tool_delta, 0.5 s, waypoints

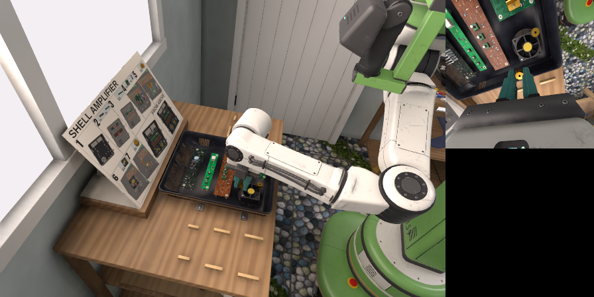R 101 671 499, 0 100 0, 92 0 -39, 17. Base. Camera 778, 5 72 69, 100 -7 0

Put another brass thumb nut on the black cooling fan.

R511509535500500440492 B500500500
